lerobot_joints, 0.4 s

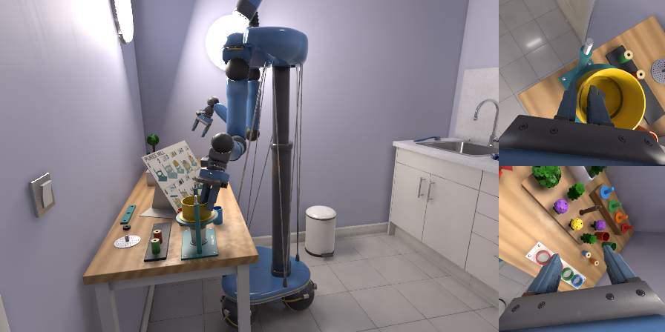R joints 0 -6 142 0 -106 102, 439 -215 259, 50 0 -87, 85 -21 49, 70. L joints 93 16 94 12 -83 156, 97 761 151, 18 45 -87, 93 -37 0, 20. Torso joints 801. Base. Camera -191 1641 526, 15 -96 -25, -99 -15 -2
{"right_j1.pos": 0.0, "right_j2.pos": -5.9, "right_j3.pos": 141.7, "right_j4.pos": 0.0, "right_j5.pos": -106.0, "right_j6.pos": 101.9, "right_grip.pos": 74, "left_j1.pos": 93.1, "left_j2.pos": 15.7, "left_j3.pos": 93.6, "left_j4.pos": 12.0, "left_j5.pos": -82.8, "left_j6.pos": 156.3, "left_grip.pos": 22, "t1.pos": 801.4, "forward.pos": 0.0, "left.pos": 0.0, "turn_left.pos": 0.0}

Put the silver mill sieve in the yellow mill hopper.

{"right_j1.pos": 0.0, "right_j2.pos": -5.8, "right_j3.pos": 141.7, "right_j4.pos": 0.0, "right_j5.pos": -106.0, "right_j6.pos": 101.9, "right_grip.pos": 74, "left_j1.pos": 92.5, "left_j2.pos": 17.2, "left_j3.pos": 97.7, "left_j4.pos": 11.4, "left_j5.pos": -87.8, "left_j6.pos": 157.8, "left_grip.pos": 22, "t1.pos": 801.5, "forward.pos": -0.1, "left.pos": 0.1, "turn_left.pos": 0.0}
